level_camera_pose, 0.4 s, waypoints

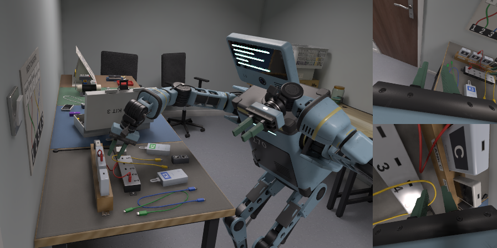R -242 568 1082, -39 92 -8, -89 -39 -22, 30. L 192 319 798, -75 50 -44, -51 0 86, 30. Base. Camera 630, 3 35 93, 100 -9 0
R439642520461592492411461478030 L548580450425550456449500586030 B500500500

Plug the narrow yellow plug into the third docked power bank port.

R445629522467594490408466483030 L548581451426550456449500586030
